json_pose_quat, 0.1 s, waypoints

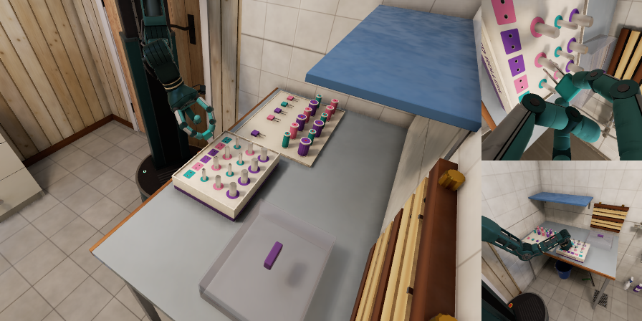R 626 -47 991, 74 23 -63, 67 -17 72, 33, tips 0 30 106, 20 11 153, -20 11 153. Base. Camera 1219 -283 1468, -62 39 -68, 50 87 4
{"arm": {"position": [0.626, -0.047, 0.991], "rotation": [0.184, 0.660, 0.617, 0.387], "gripper": 0.033, "thumb": [0.000, 0.030, 0.106], "index": [0.020, 0.011, 0.153], "middle": [-0.020, 0.011, 0.153]}, "base": [0.000, 0.000, 0.000]}

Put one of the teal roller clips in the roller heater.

{"arm": {"position": [0.634, -0.069, 0.994], "rotation": [0.211, 0.603, 0.668, 0.382], "gripper": 0.020, "thumb": [0.000, 0.029, 0.106], "index": [0.006, 0.004, 0.146], "middle": [-0.006, 0.004, 0.146]}}
